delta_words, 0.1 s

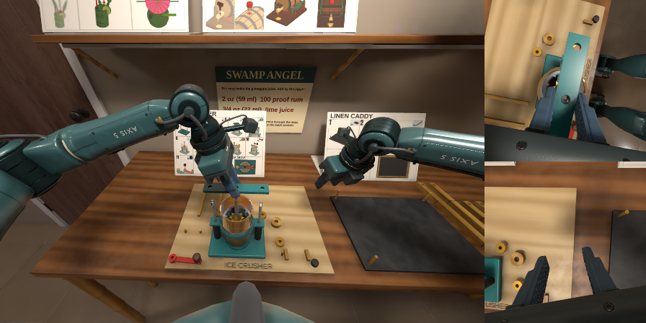R 256 366 375, -9 94 33, 97 1 23, 44. L -17 299 291, 34 94 -1, -3 0 -100, 26. Base. Camera 550, 0 61 80, 100 0 0

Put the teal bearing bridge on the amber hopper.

R right 0 L down 2 close 24 B500500500
